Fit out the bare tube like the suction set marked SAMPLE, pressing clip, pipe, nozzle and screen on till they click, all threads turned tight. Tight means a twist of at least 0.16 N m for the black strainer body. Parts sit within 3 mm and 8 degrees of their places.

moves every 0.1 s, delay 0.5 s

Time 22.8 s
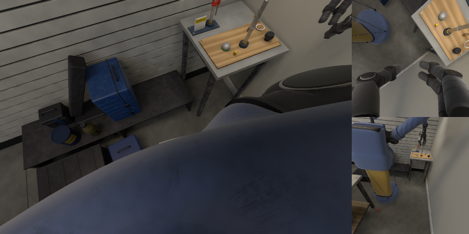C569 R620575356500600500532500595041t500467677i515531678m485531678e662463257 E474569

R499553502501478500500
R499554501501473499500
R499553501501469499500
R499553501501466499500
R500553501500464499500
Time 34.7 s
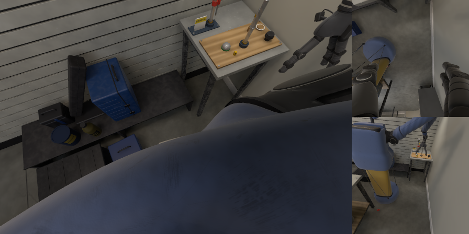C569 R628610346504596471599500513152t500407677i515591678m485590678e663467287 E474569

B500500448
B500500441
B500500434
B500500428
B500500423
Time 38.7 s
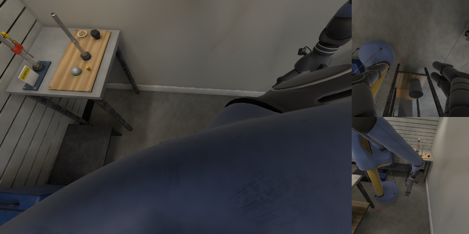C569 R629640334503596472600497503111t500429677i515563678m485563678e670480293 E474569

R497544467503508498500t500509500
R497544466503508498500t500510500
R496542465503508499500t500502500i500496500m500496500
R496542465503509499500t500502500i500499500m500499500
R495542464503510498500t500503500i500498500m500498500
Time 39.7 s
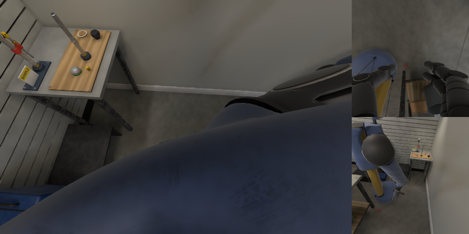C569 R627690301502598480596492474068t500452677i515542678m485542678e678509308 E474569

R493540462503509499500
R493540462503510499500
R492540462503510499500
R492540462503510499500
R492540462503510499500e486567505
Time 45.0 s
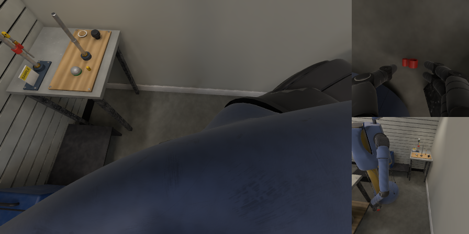C569 R602840204500600500545501411064t500456677i515542678m485543678e622666270 E474569

hold
R500502500498499499500
R501506500497499498500
R500512501
R500515499498500499500
R499514499
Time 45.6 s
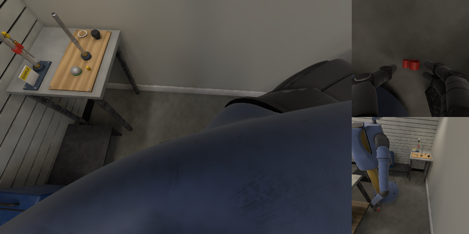C569 R601842204500600500545501411064t500456677i515542678m485543678e620667269 E474569

R500511501t500503500i500497500m500497500
R500508500
R500505500t500503500
Rt500504499i500497499m500497499
R500501500t500501500i500499500m500499500
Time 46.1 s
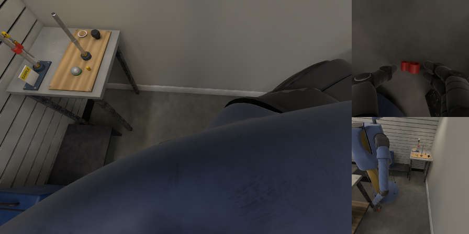C569 R602848204501600497546497411064t500456677i515542678m485543678e616670267 E474569

Rt500505500i500495500m500495500
hold
Ri500495500m500495500
Rt500505500i500495500m500495500
Rt500505500i500495500m500495500
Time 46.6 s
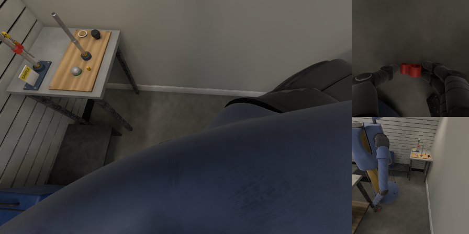C569 R602851204501600497546497411058t500459676i515539678m485539678e614671265 E474569

Ri500495500m500496500
Rt500505500i500495500m500495500
Rt500501500i500501500
Rt500503499i500499500m500499500
Rt500509498i500495499m500497499
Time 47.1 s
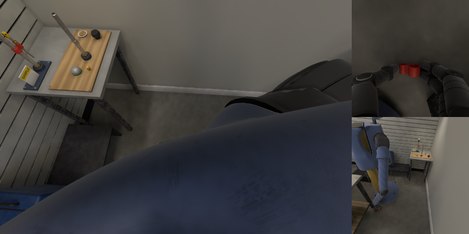C569 R602851204501600498546498411051t500459677i515533678m485533678e614671264 E474569

Rt500514497i500491498m500494498
Rt500514497m500493498
Ri500492498m500493498
Rt500513498
Rm500493498
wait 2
E508494
E532476
E566450
E597426
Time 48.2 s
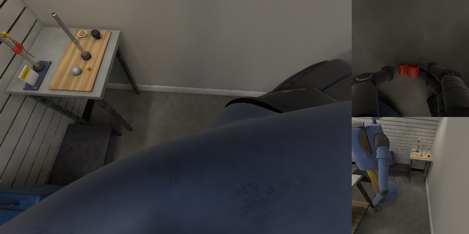C569 R602851204501600498546497411046t500460676i515529678m485529678e613671264 E474569

E614412
E611415
E588432
E554459
hold
hold
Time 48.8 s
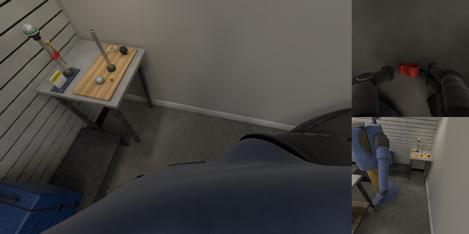C560 R592853181500600497526497404046t500460676i515529678m485529678e617673237 E486559

hold
hold
hold
hold
R500498499
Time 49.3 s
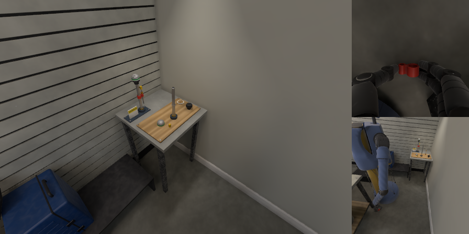C540 R562860142499600497484497401046t500460676i515529678m485529678e608680184 E511540

R500494499
R501489500t500511498
R501483500t500510498i500492498m500494499e517494505
R501475500500500500500e523491505
R501467500501500500500i500493498e529487503
R502458498502500500500e535482500
R503452498t500509498
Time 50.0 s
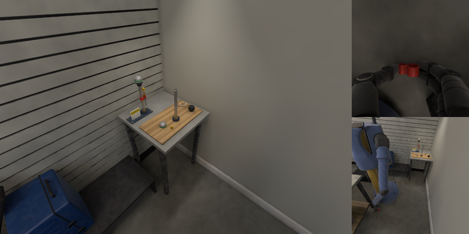C540 R561859142499600497483497401045t500461676i515529678m485529678e608679183 E511540

R504453498502500499500
R504457498
R503464498
R503472499
R501481499
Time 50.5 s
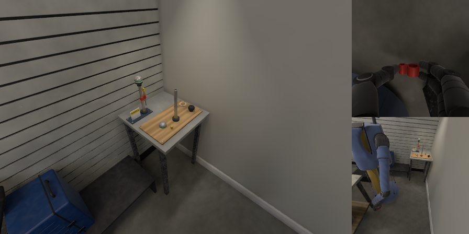C540 R562845142500600498483498401046t500461676i515529678m485530678e622673185 E511540

R501488499
hold
R500498500
hold
hold
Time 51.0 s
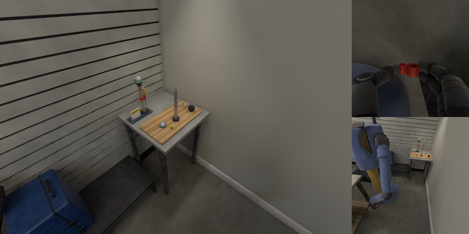C540 R564824141500600499483499401046t500461676i515529678m485530678e637664185 E511540

R501495501
R503489502
R506481504
R509474507500501500500
R514465511500503500500e528479507
R519459516501505500500e534472508
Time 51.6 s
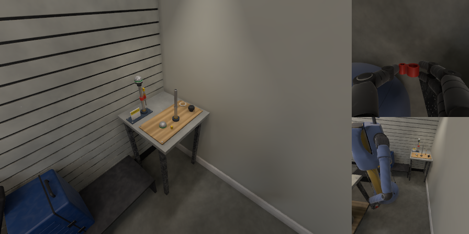C540 R564821141500600500483500401046t500461676i515529678m485530678e638663184 E511540

R522457522501508500500e537466508
R525457526500510500500
R527460531500512500500
R528463534501513500500
R529465537501514500500
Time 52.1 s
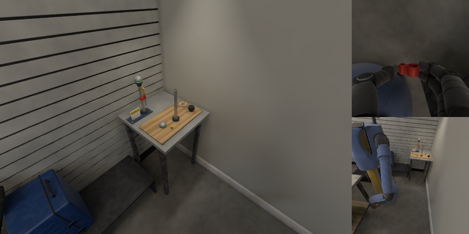C540 R568810144500600499482499402046t500461676i515529678m485530678e647656186 E511540

R530468540501515500500
R529471541501516501500
R528473543501517501500e527458512
R528475545500517500500
R527476545500518500500
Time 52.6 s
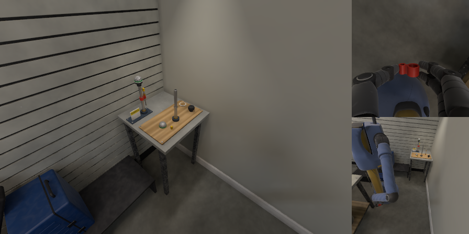C540 R581789157500600499464499407046t500461676i515529678m485530678e666636190 E511540

R526478545500518500500
R525479547500519500500
R524479549500519500500
R523480549500519500500
R521480550500520500500
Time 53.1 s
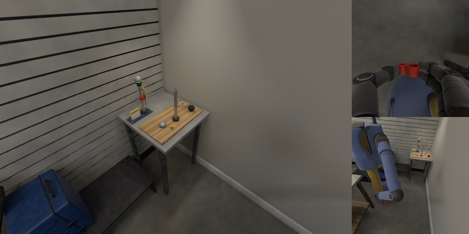C540 R596774179500600500438500421046t500461676i515529678m485530678e681614195 E511540

R518480551501521500500
R516480551500521500500
R513479552500521500500
R511478553500522500500
R508478553500522500500e504491513
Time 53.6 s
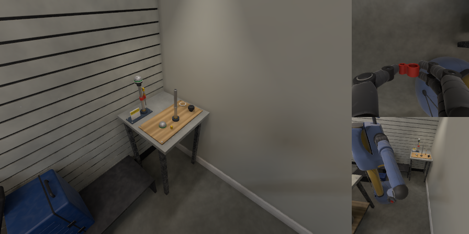C540 R609763204500600500415500447046t500461676i515529678m485530678e689595198 E511540

R504477552500522500500
R501476553500523500500
R497476552500523500500
R495475552499523500500
R492474552498523500500
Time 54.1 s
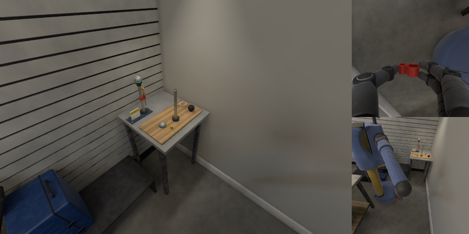C540 R618751234500600500401500487046t500461676i515529678m485530678e692584203 E511540

R490473551497523501500
R486472550495522502500
R484472549494522503500e496516539
R481472548493522504500
R480471547493522505500
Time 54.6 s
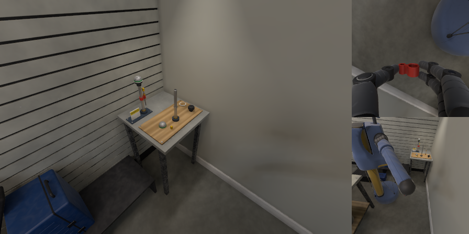C540 R618739261500600500404500528046t500461676i515529678m485530678e693587212 E511540

R478470545493521506500
R476469543494521507500
R474468542494521508500
R473468540494520509500
R473468538495520510500
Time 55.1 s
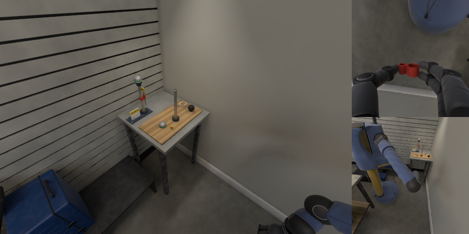C540 R612726284494600493421499561046t500461676i515529678m485530678e691593226 E511540

R472466537496520511500
R470465534497519511500
R469465532498519512500e500496506
R468465531499519513500e502494500
R468465530500518513500
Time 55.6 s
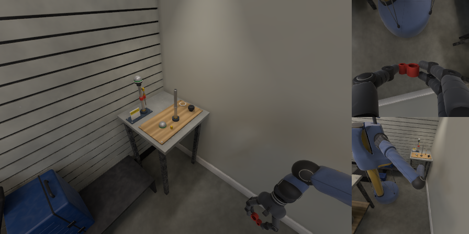C540 R599709306477597487449499586046t500461676i515529678m485530678e689597241 E511540

R467465528501517513500
R465466526502517513500
R464466526503517513500
R463466525504516513500
R462467525505515513500
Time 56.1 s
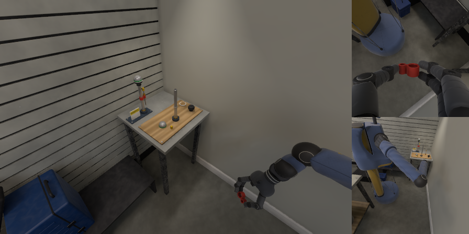C540 R583691324455589494483498599046t500461676i515529678m485530678e688596247 E511540

R460468525506514513500
R459470525506514512500e496512500
R458471525507514512500
R457472526508513511500
R456475525508512511500
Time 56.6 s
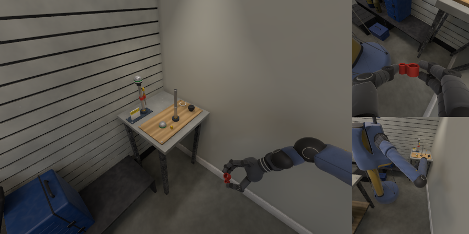C540 R565674339438578513514495599046t500461676i515529678m485530678e688598246 E511540

R456478527508510510500
R455481528508508509500
R454483530508505509500e476533523
R454487531508502509500
R455490532508501508500
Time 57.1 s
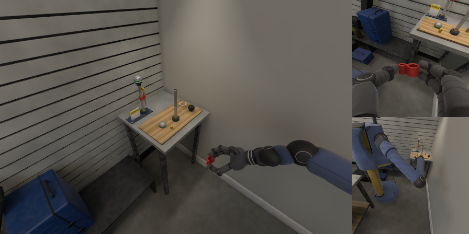C540 R543658353430561535539491592046t500461676i515529678m485530678e684606250 E511540

R454493532507501507500
R454497533507501507500
R453501534507500506500e462532526
R454505534506500505500e461530526
R456508533505501505500e459529524
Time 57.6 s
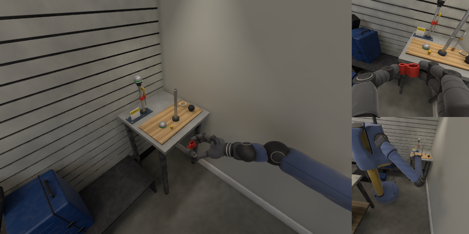C540 R520648369425544550550488586046t500461676i515529678m485530678e672623263 E511540

R459512530505501505500e461528519
R464514527504501503500
R472517521503501501500
R479517516
R487513510
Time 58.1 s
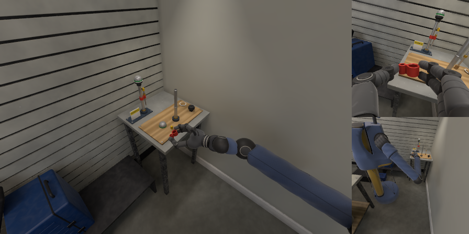C541 R494646389420528553551485585046t500461676i515529678m485530678e648643281 E511540

R492508505
R497505501
R498501499
hold
hold
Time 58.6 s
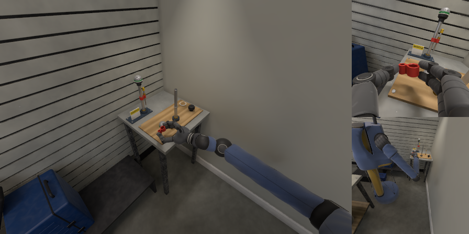C541 R480653401419522555552484584046t500461676i515529678m485530678e634651288 E511540

R499499500
hold
hold
hold
R500504500
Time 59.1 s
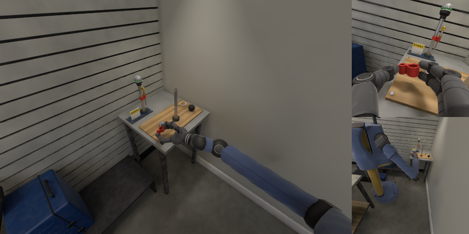C541 R478655402420522555553483583046t500461676i515529678m485530678e633652288 E511540

R501509501
R501515502
R501518502
R501517501e500502496
R500512500
R499508499
R498506499
R499502499
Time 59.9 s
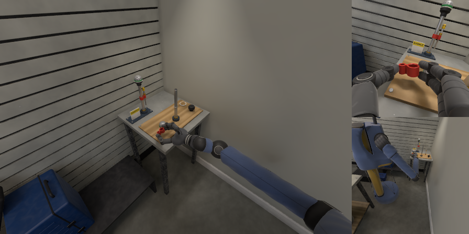C541 R479659403419522555553483583046t500461676i515529678m485530678e633653287 E511540

Rt500506499i500494498m500495498
R499499499t500502500i500498500m500498500
Rt500499500i500501500m500501500
Rt500498500i500502500m500502500
Rt500500499i500501500m500501500
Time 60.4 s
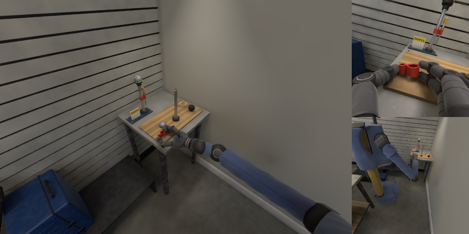C541 R479666403420522555553483583046t500461676i515529678m485530678e632655285 E511540

Rt500499500i500501500m500502500
Rt500498500i500503500m500503500
hold
Rt500496500i500506500m500506500
Rt500494500i500511500m500510500
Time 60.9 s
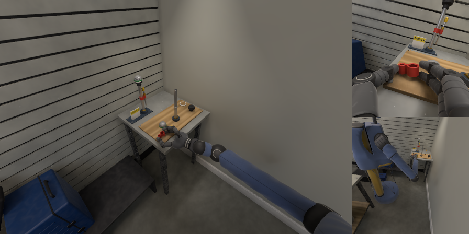C541 R479666403420522555553483583049t500459677i515531678m485531678e632655285 E511540

Rt500497500m500509500
Rt500499500
Rt500501500m500503500
hold
Rt500501500
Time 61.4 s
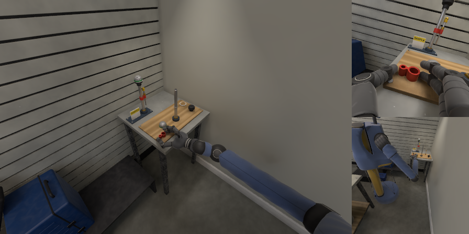C541 R479666403420522555553483583055t500457676i515534678m485535678e632655285 E511540

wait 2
R500494499
R502487498
R504479495
R506475493
R506477492501499498500
R505482493503498495500
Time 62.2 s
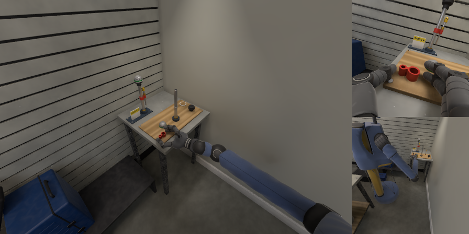C541 R479666403420522555553483583067t500454677i515544678m485544678e632655285 E511540

R503483492507496488500e515478513
R503483490510494482500t500504500i500496500m500496500e517469521
R504482488513492476500t500512500i500488500m500488500e518461527
R503482486515489473500t500512500e516456532
R503482486516486471500t500503500i500498500m500498500
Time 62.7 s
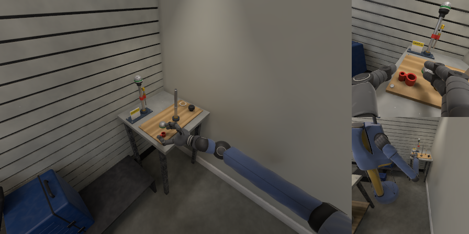C541 R482657401420523555552482583067t500454677i515544678m485544678e636652285 E511540

R503485486515485470500t500502500i500497500m500498500
R502486486514484471500t500503500m500498500
R500486487513482471500t500507499i500494499m500494499
R500487487512480472500t500501500i500499500m500499500
R500488487511479472500t500499500i500499500m500499500e488444543
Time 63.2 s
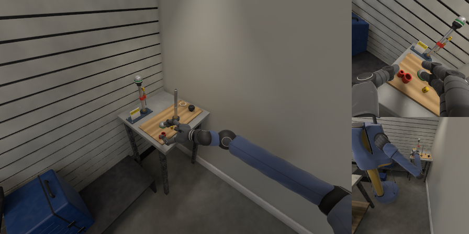C541 R485648394425541552527447581047t500465677i515534678m485534678e644631300 E511540

R500489487511477473500t500499500e485442541
R499489487510476473500
R499489487508475474500
R499489487507475475500
R500490487506473476500
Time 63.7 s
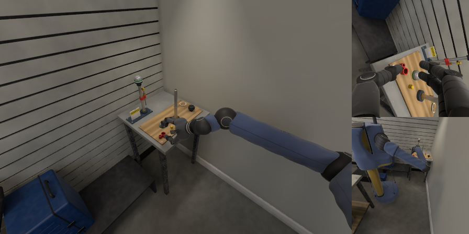C541 R486643388435561545477428565040t500468676i515531678m485531678e644612316 E511540

R499490486505472476500
R499490487504472477500
R499489487502471478500
R499489486501470479500e469458520
R500489485500469480500e466459519
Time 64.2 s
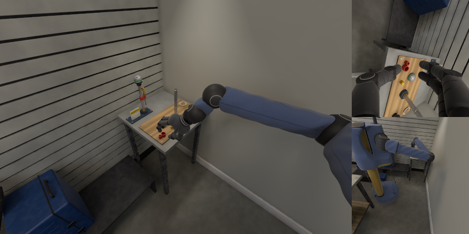C541 R488638381451580534425441530041t500467676i515531678m485531678e635584334 E511540

R500488485498469481500
R500488485497469483500e468450512
R500485486496470485500e471440508
R502486486495472486500e472444505
R502487488495477489500e475454502
